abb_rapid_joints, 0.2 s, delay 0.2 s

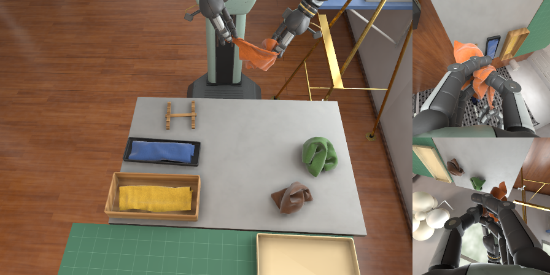R joints 143 21 -114 84 -48 41 -10, 604 16 1208, 32 49 -81, -93 0 -37, 0, tips 0 -1 144, 23 -7 143, 0 13 149, -23 -4 143. L joints 133 49 -105 94 -66 37 -40, 588 178 1141, 28 -53 -80, 93 -7 36, 0, tips 0 6 145, 23 8 143, 0 -11 150, -23 8 143. Torso joints 607. Base. Camera 1421 11 1870, -54 -6 -84, -5 100 -4
T_ROB_R: MoveAbsJ [143.3,21.1,-113.9,84.4,-47.9,40.8,-10.5], vmax, fine, tool0;
T_ROB_R: g_MoveTo 0.0;
T_ROB_R: Set_thumb [0.0,-1.2,144.3];
T_ROB_R: Set_index [23.0,-7.2,142.9];
T_ROB_R: Set_middle [0.0,13.2,148.6];
T_ROB_R: Set_ring [-23.0,-4.4,143.3];
T_ROB_L: MoveAbsJ [133.3,49.4,-104.6,94.4,-66.5,37.1,-39.9], vmax, fine, tool0;
T_ROB_L: g_MoveTo 0.0;
T_ROB_L: Set_thumb [0.0,5.7,144.7];
T_ROB_L: Set_index [23.0,7.8,142.5];
T_ROB_L: Set_middle [0.0,-11.2,150.1];
T_ROB_L: Set_ring [-23.0,7.8,143.2];
Set_torso [607.1];
Set_base [0.0,0.0,0.0];

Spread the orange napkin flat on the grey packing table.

T_ROB_R: Set_thumb [0.0,12.6,136.0];
T_ROB_R: Set_index [23.0,-7.6,142.7];
T_ROB_R: Set_middle [0.0,-3.0,142.7];
T_ROB_R: Set_ring [-23.0,-4.6,142.6];
T_ROB_L: MoveAbsJ [133.3,49.4,-104.7,94.3,-66.5,37.1,-40.1], vmax, fine, tool0;
T_ROB_L: g_MoveTo 6.5;
T_ROB_L: Set_thumb [0.0,13.8,144.6];
T_ROB_L: Set_index [23.0,-12.6,146.2];
T_ROB_L: Set_middle [0.0,-11.4,146.2];
T_ROB_L: Set_ring [-23.0,-11.9,146.3];
Set_base [0.3,-0.1,0.0];
